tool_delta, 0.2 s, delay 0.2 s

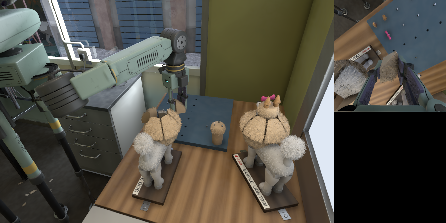R 9 447 672, 1 100 0, 77 -1 64, 34. Base. Camera 631, -4 57 82, 100 7 0

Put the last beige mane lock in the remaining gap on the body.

R494476428501500560496 B500500500
